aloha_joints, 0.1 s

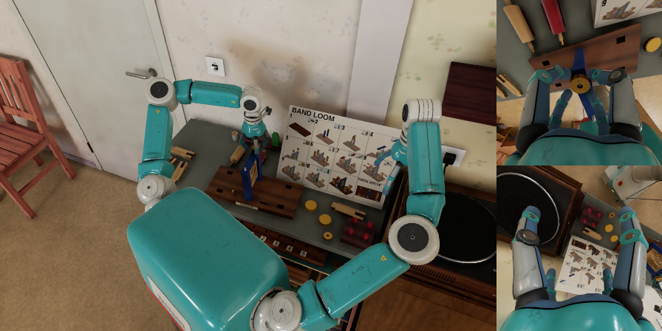R joints 118 53 -73 61 109 -115 -51, 525 -248 358, 0 0 -100, 1 100 0, 126, tips 0 -73 123, 72 0 123, 0 72 123, -72 0 123. L joints 121 70 -101 104 -62 83 14, 452 254 205, 0 1 -100, 79 -61 -1, 37, tips 0 25 123, 25 0 123, 0 -25 123, -25 0 123. Torso joints 324. Base. Camera -191 -486 1125, 44 54 -72, 72 -69 -8
[2.116, 1.222, -1.764, 1.814, -1.074, 1.450, 0.251, 0.29, 0.000, 0.025, 0.123, 0.025, 0.000, 0.123, 0.000, -0.025, 0.123, -0.025, 0.000, 0.123, 2.052, 0.922, -1.281, 1.064, 1.909, -2.010, -0.889, 1.00, 0.000, -0.073, 0.123, 0.072, 0.000, 0.123, 0.000, 0.072, 0.123, -0.072, 0.000, 0.123, 0.324, 0.000, 0.000, 0.000]

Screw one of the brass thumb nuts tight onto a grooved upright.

[2.116, 1.221, -1.764, 1.813, -1.070, 1.450, 0.272, 0.29, 0.000, 0.025, 0.123, 0.025, 0.000, 0.123, 0.000, -0.026, 0.123, -0.025, 0.000, 0.123, 2.052, 0.922, -1.281, 1.064, 1.909, -2.010, -0.889, 1.00, 0.000, -0.073, 0.123, 0.072, 0.000, 0.123, 0.000, 0.072, 0.123, -0.072, 0.000, 0.123, 0.324, 0.000, 0.000, 0.000]
